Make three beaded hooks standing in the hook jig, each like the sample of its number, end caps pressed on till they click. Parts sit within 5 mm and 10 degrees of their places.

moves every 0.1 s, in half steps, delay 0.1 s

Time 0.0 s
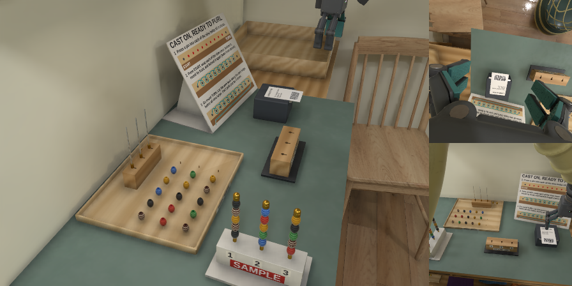C535 R583598518500600500454500411112e627470431

hold
B505500504
R500498498 B516500512
B525500518
B525500519
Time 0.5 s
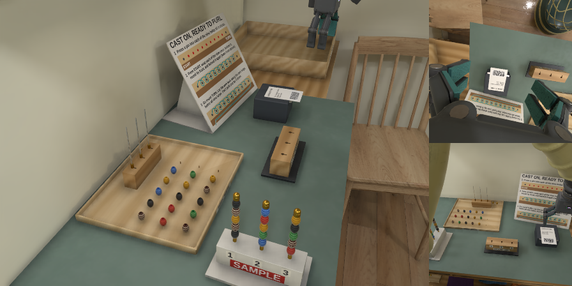C535 R574598518499600500456500410112e623470432

B516500513
hold
hold
hold
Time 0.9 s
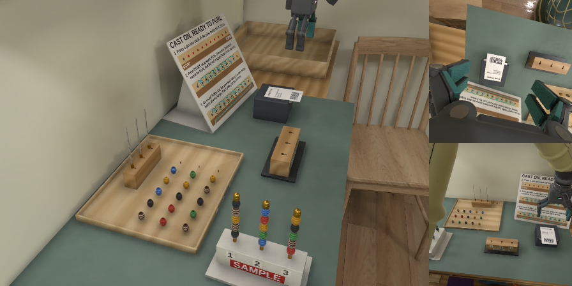C535 R563598517500600500459500409112e611470433

R494504501
hold
hold
hold
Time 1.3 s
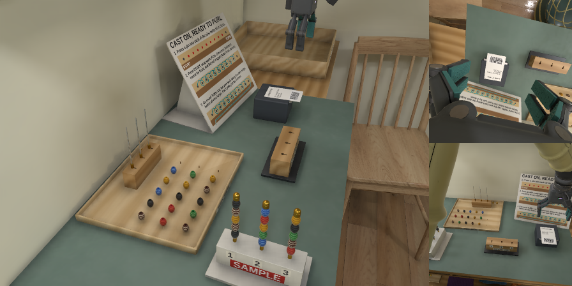C535 R562598518500600500459500409112e611470433

hold
hold
R482500486500498500500
R460498470500492500500
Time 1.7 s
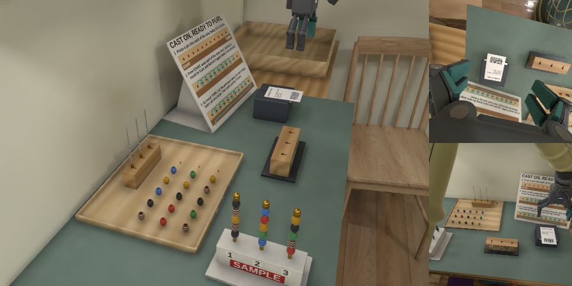C535 R562598517500600500459500409112e612470433

R434498451500482500500
R414500435500470500500
R402502428500462500500
R397502425500458500460
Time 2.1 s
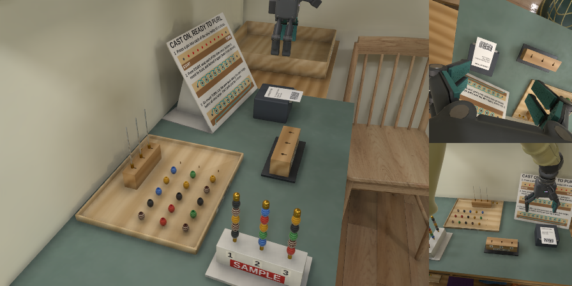C535 R546598506500600500476500403112e607471429

R392502422500454500460e464512477
R392502422500450502460e463514480
R394502421498450502460
R394502421498448500460
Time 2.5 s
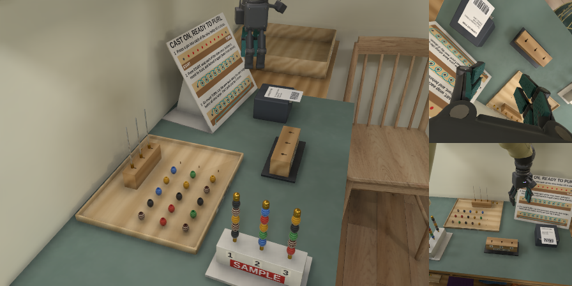C535 R523599489500600500512500401063e599473423

R393502424500446500460
R392502422500446502500
R394502421498448502500
R395502423498448502500e452534488
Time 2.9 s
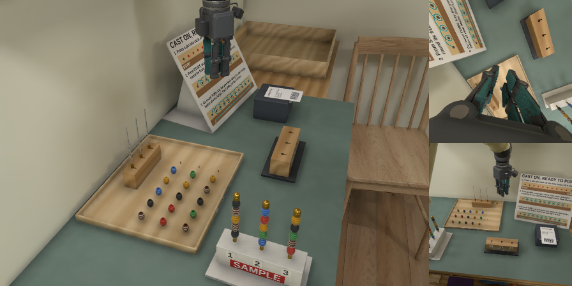C535 R499599471501600500550500414018e590478421

R393502424500448502500e447538485
R392502420500450502500e448544487
R394502421498452500500e446550488
R395502425498456500500
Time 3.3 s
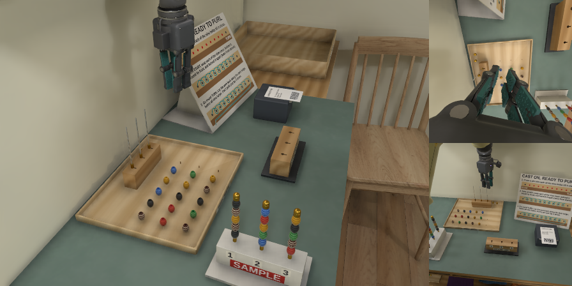C535 R475600454501600500580500439018e578487418

R398502429500460502500
R407504431500466502500
R424506443500478502500
R444512459498488502500
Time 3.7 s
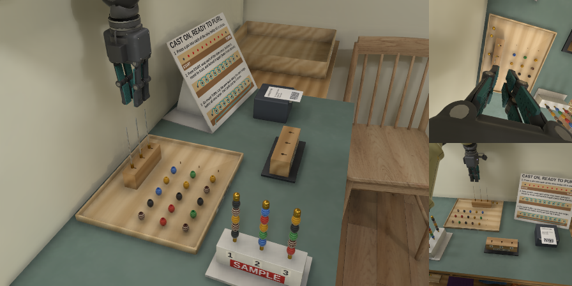C535 R454600438501600500593499464018e565500414

R468518476498494502500
R488518490
R498510498
R500502500
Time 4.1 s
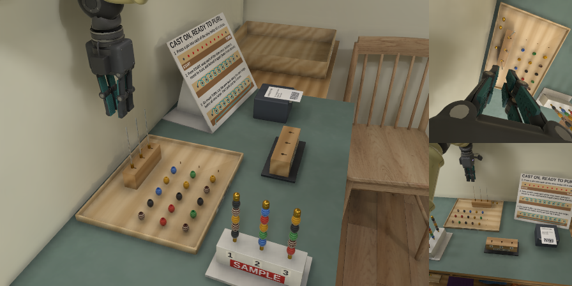C535 R448604434500600500595500468018e560507412

hold
hold
R501518496
R500540492
R500562490
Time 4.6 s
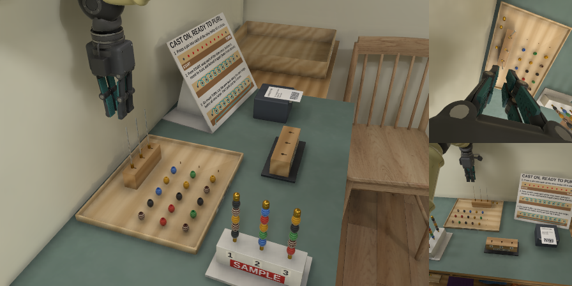C535 R448605434500600500595500468018e559508412

R500574492
R501574494
R499562496
R502546498
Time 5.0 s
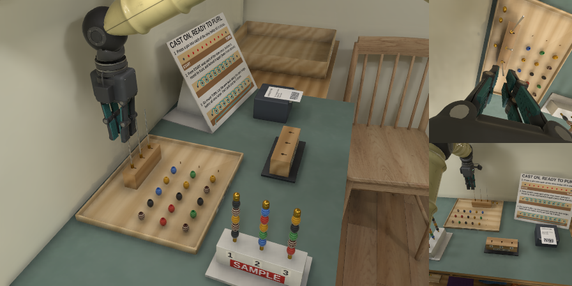C535 R448621432500600500595500468018e556514412

R500526500
R500512500
hold
hold
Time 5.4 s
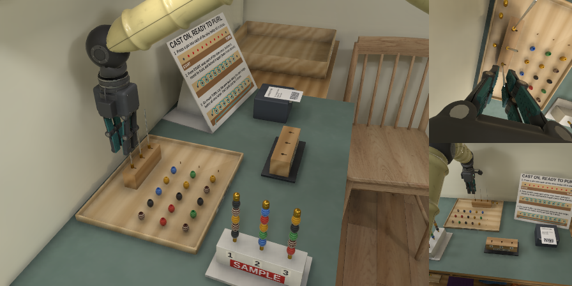C535 R448628432500600500595500468018e554517413

hold
hold
R502500500500500500482
hold
R500498500
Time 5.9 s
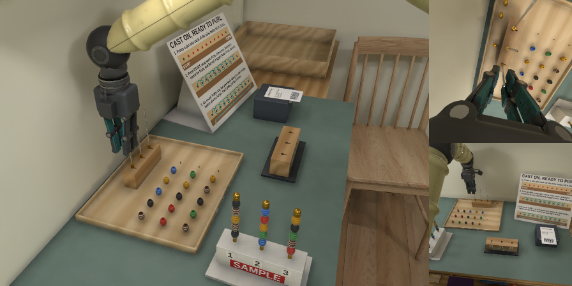C535 R448628432500600500595500468008e554517412

hold
R500496498
R500476498
R500450500
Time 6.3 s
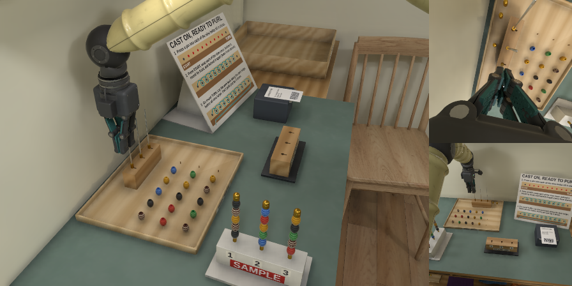C535 R448627432500600500595500468002e554517412

R500424500
R502410500
R509418502
R522438507
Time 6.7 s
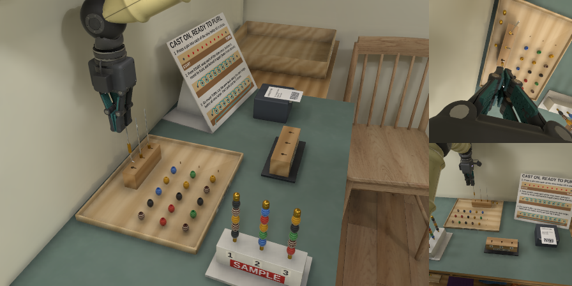C535 R448610432499600500595501468002e558510412

R556460522e542440505
R590476535
R614490542
R627500545
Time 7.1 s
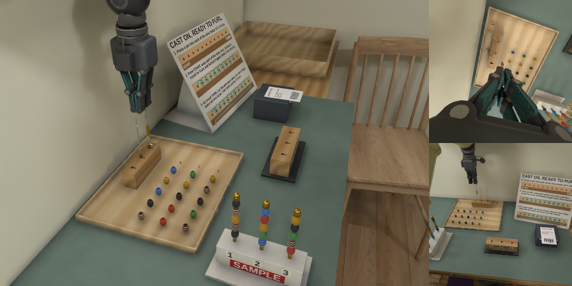C535 R463603438499600500595501468002e568497413

R629506547
R627506547
R627506547
R629506547
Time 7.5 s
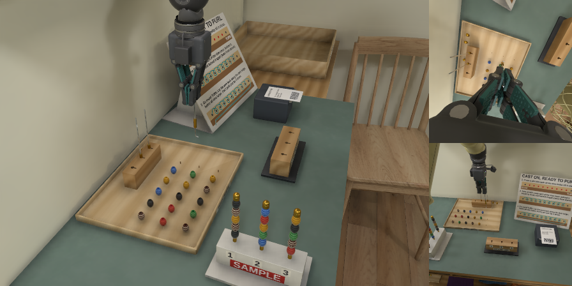C535 R491604448499600500595501468002e586481421

R629506547
R630506549e579462523
R629506547
R627506545
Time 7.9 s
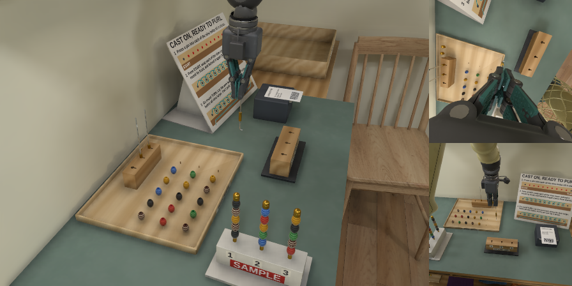C535 R519606458499600500595501468002e605471428

R623506546
R614506544
R596508536
R572512527
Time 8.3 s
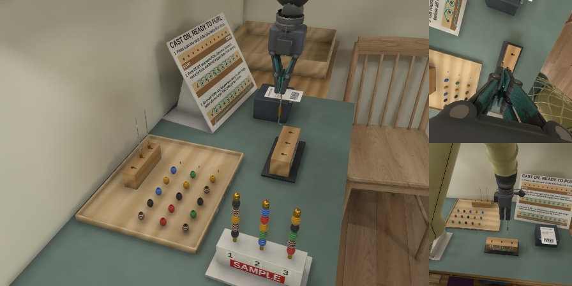C535 R546607468499600499595501468002e624465434

R540518516
R516520507
R505514503
hold
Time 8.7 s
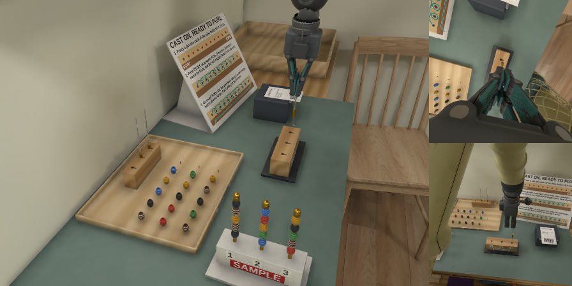C535 R553611471500600500595500468002e629465437

R500498500
hold
hold
hold
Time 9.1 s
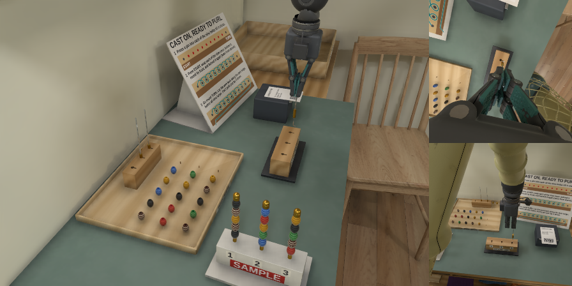C535 R554611471500600500595500468002e629465437

hold
R498498498
hold
hold
hold
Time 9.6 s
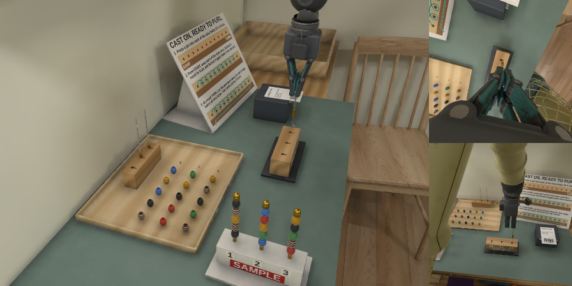C535 R553611471500600500595500468002e628465437

R498508498
R496516499
R494516499
R496512501
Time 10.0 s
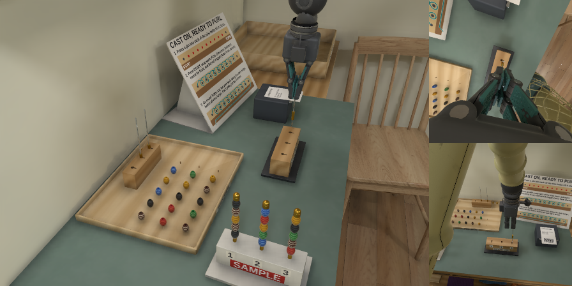C535 R553613471500600500595500468002e627466437

hold
R502500498
hold
hold
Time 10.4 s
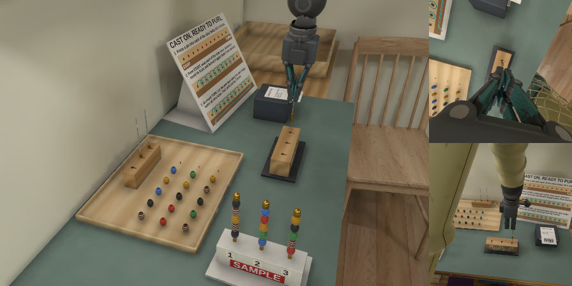C535 R552614471500600500595500468002e626467438

R500500500
R500502500
R500506498
R498508498
R498508500
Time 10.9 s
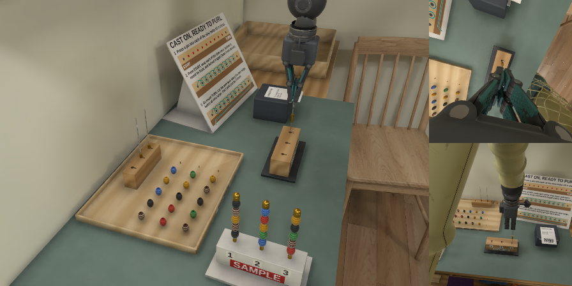C535 R552615471500600500595500468002e625467438

R500508500
R502510500
R500510498
R500510498
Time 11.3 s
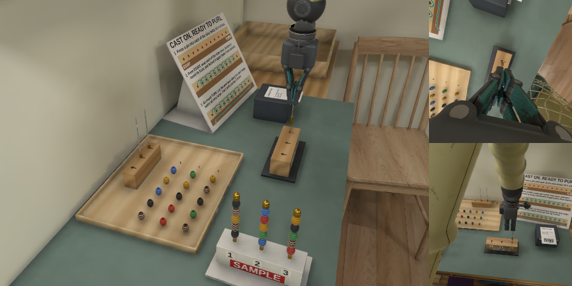C535 R552617471500600500595500468002e624468439

R500510500
R500510500
R500510500
R500510498
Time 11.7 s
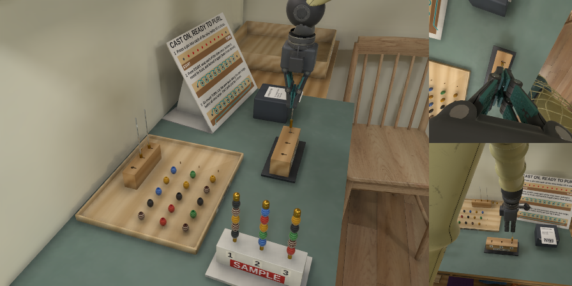C535 R552619471500600500595500468002e623469440

R500508498
R500508500
R500510500
R500510500
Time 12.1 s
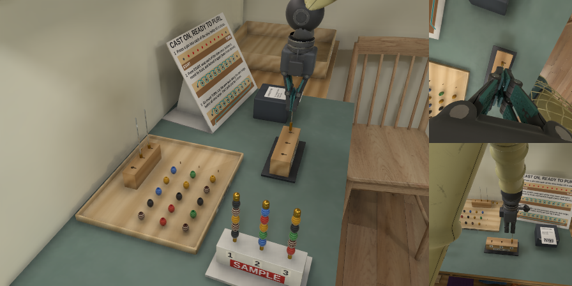C535 R552622471500600500595500468002e621470440

R500510498
R502510498
R500498500
hold
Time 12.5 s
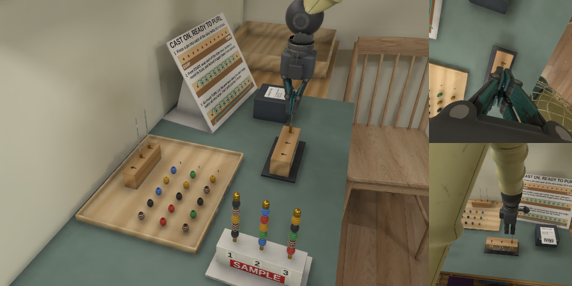C535 R552624471500600500595500468002e620471441

hold
hold
hold
hold
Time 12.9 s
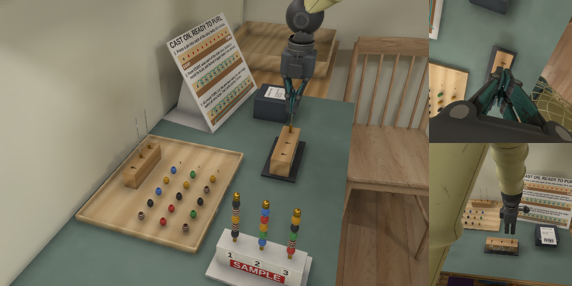C535 R552623471500600500595500468002e620471441

hold
R502500498
hold
R502504498
R500508500
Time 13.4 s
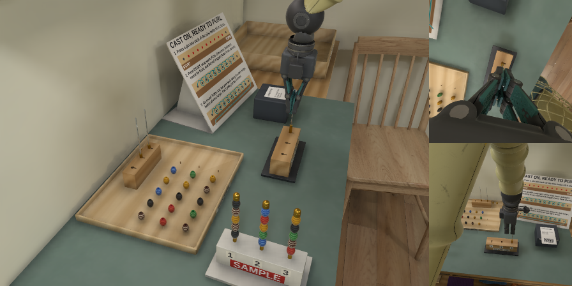C535 R552623471500600500595500468002e620471441

R500512500
R500510500
R500510498
R500508498
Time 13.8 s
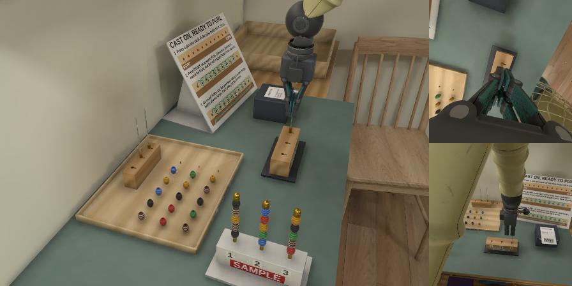C535 R553626471500600500595500468002e619472442

hold
R500502500
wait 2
R500502500500502500512
hold
